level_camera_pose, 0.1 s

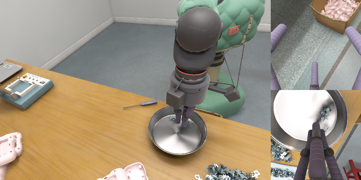R 75 379 267, -7 99 -8, -29 5 96, 8. L 694 316 496, -73 62 -29, -45 -13 88, 102. Camera 1171, -10 68 73, 99 14 0
R519595317493599492471505596008 L674579374427562471455487588102

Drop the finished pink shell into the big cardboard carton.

R519596317493599493475505597009 L674579374427562471455488588102
